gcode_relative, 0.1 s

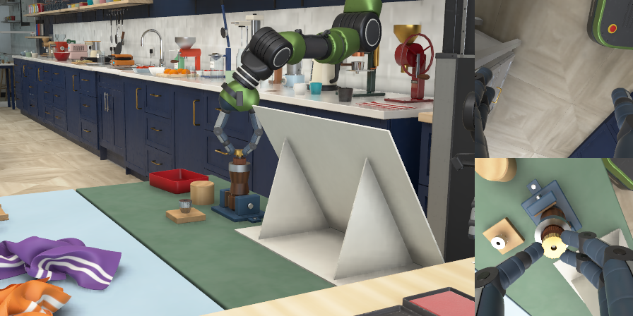R 590 -312 955, -1 1 -100, -63 78 1, 16, tips 0 -19 145, 12 16 147, -12 13 146. L 477 221 849, 0 0 -100, -100 0 0, 126, tips 0 75 145, 12 -74 147, -12 -74 147. Base. Camera 1748 591 1204, -77 -61 -18, -62 79 0

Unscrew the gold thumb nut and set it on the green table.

T1 G91 G1 X0.0 Y0.0 Z0.0 A0.0 B0.0 C6.0 S1.7
